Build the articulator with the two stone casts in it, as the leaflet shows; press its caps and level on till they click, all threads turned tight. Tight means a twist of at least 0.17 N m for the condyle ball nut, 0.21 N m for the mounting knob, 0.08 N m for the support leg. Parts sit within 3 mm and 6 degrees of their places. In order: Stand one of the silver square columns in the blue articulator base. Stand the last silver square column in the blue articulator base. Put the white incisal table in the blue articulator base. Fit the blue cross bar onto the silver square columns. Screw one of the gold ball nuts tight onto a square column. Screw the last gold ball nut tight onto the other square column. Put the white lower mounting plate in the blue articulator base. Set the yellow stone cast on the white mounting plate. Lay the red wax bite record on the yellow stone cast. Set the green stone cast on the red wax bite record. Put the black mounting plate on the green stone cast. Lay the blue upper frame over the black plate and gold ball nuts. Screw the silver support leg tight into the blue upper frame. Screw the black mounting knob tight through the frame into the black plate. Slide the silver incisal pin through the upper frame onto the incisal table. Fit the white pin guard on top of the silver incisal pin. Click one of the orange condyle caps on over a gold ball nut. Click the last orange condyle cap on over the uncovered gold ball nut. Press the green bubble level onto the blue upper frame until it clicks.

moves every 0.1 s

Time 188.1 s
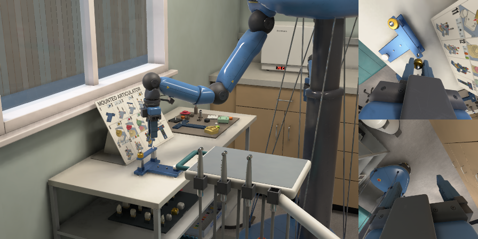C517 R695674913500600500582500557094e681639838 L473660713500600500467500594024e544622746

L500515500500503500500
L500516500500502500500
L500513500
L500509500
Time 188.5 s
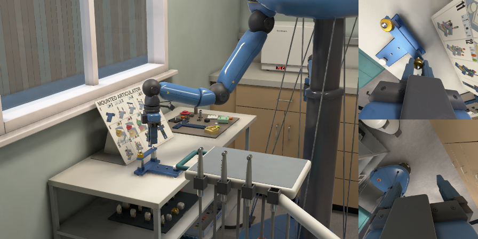C517 R695674913500600500582500557094e681639838 L473667713500600500470500596024e545623746

L501505500
L501504501
L500504500
L500504500
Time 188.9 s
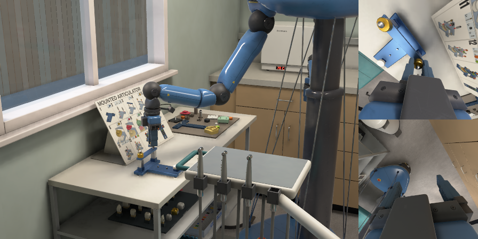C517 R695674913500600500582500557094e681639838 L473669713500600500470500595024e545623746

L500505500
L500505500
L500502500
hold
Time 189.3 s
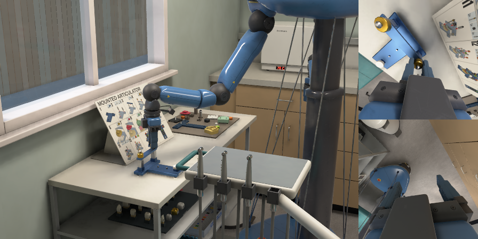C517 R695674913500600500582500557094e681638838 L473671713500600500470500595024e545623746

hold
L500500500500522500500
L500500500500545500500
L500500500500551500500
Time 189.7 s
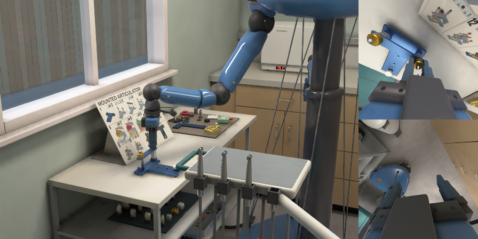C517 R695674913500600500582500557094e681639838 L473671713500600500504500600024e545623746

L500500500500551500500
L500500500500552500500
L500500500500552500500
L500500500500552500500
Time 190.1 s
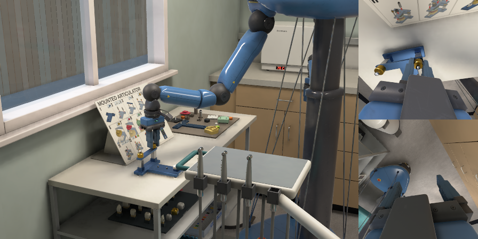C517 R695674913500600500582500557094e681639838 L473671713500600500581500559024e545623746

L499500500500552500500
L499500499500552500500
L499500499500551501500
L499500500500551501500
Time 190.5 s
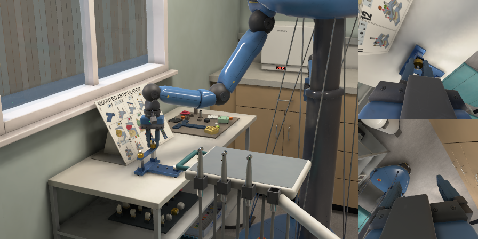C517 R695674913500600500582500557094e682639838 L473671713501600500599500484024e545623746

L499500500500552501500
L499500500500552501500
L499500500500548501510
L499500500500529501509
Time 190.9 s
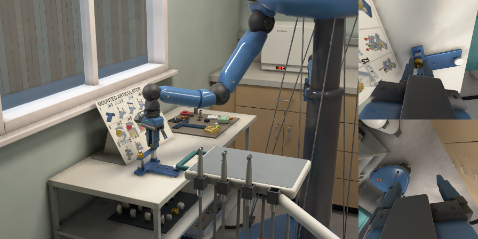C517 R695674913500600500582500557094e681639838 L473671713500600500563500422024e545623746

L500500500500510500500
hold
L500500500500496500500
L500500500500477501500
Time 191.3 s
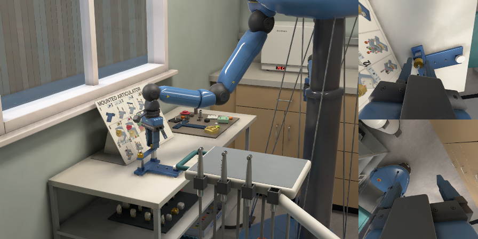C517 R695674913500600500582500557094e681639838 L473671713500600500565500424033e545623746

L500500500500457500500
L501500500500448500500
L500499500500447500500
L500500500500447500500
